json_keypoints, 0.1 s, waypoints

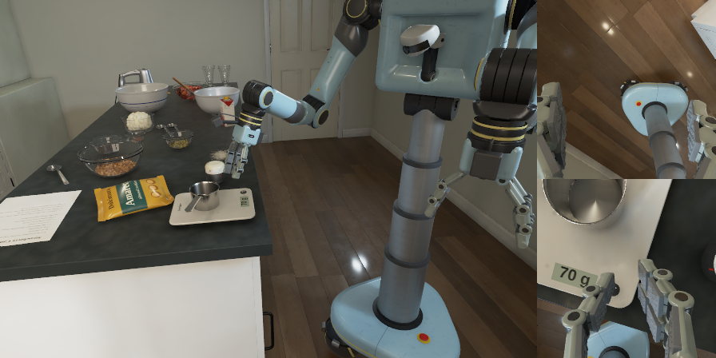R 517 -372 76, 35 -16 -92, -43 -90 0, 24. L 614 242 175, 0 0 -100, 0 -100 0, 104. Camera 1173 289 488, -70 -57 -42, -62 79 -3
{"right": {"points": [475.1, -352.4, 187.2, 526.4, -351.6, 76.4, 507.3, -391.6, 76.2]}, "left": {"points": [614.5, 241.6, 295.1, 614.4, 179.6, 175.2, 614.3, 303.6, 175.1]}}

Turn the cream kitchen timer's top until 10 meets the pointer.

{"right": {"points": [473.3, -427.6, 213.0, 516.0, -397.4, 95.8, 473.9, -478.3, 95.1]}, "left": {"points": [614.4, 241.1, 295.2, 614.3, 179.1, 175.2, 614.3, 303.1, 175.2]}}
